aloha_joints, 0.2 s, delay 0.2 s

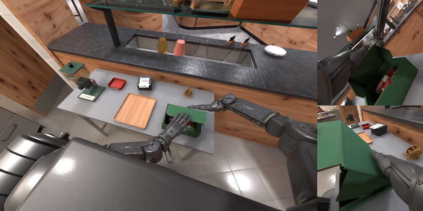R joints 68 33 -103 62 -41 55 148, 491 -109 907, -63 30 -71, 60 77 -21, 25, tips 47 87 62, 23 121 81, 4 129 85, -15 122 82, -33 103 71. L joints 4 30 -67 129 -46 -54 58, 358 -19 971, 57 -21 -80, -70 39 -60, 24, tips 47 -87 63, 22 -118 85, 4 -129 86, -15 -122 82, -34 -103 72. Torso joints 843. Base. Head 17 56. Camera 121 21 1501, 53 17 -83, 30 -95 0
[0.061, 0.529, -1.164, 2.245, -0.798, -0.948, 1.016, 0.29, 0.047, -0.087, 0.063, 0.022, -0.118, 0.085, 0.004, -0.129, 0.086, -0.015, -0.122, 0.082, -0.034, -0.103, 0.072, 1.189, 0.573, -1.792, 1.075, -0.715, 0.965, 2.584, 0.31, 0.047, 0.087, 0.062, 0.023, 0.121, 0.081, 0.004, 0.129, 0.085, -0.015, 0.122, 0.082, -0.033, 0.103, 0.071, 0.843, 0.000, 0.000, 0.000, 0.305, 0.974]

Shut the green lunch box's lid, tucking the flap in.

[-0.023, 0.520, -1.168, 2.116, -0.950, -0.858, 1.152, 0.30, 0.047, -0.087, 0.063, 0.022, -0.120, 0.081, 0.004, -0.128, 0.086, -0.014, -0.122, 0.081, -0.033, -0.102, 0.072, 1.172, 0.641, -1.792, 1.214, -0.777, 0.795, 2.536, 0.31, 0.047, 0.087, 0.063, 0.023, 0.121, 0.081, 0.004, 0.129, 0.085, -0.015, 0.122, 0.082, -0.033, 0.103, 0.072, 0.843, 0.000, 0.000, 0.000, 0.304, 0.974]
